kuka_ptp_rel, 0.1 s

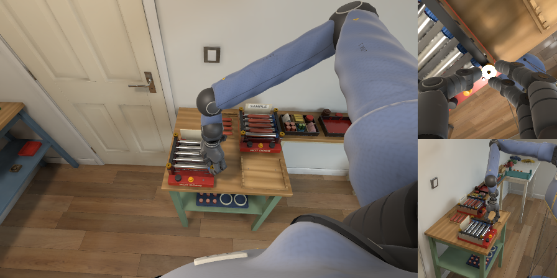R joints 92 40 -120 126 -66 -16 -31, 545 -187 123, 1 -1 -100, -91 -41 0, 14, tips 0 -20 176, 15 21 178, -15 12 177. Torso joints 881. Base. Head -19 51. Camera 129 -30 871, 59 -20 -78, -33 -94 0

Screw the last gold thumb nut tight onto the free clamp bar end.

PTP_REL {A1 0.21, A2 0.21, A3 -0.43, A4 0.03, A5 0.80, A6 -0.07, A7 -11.08}
GRIP(11.1)
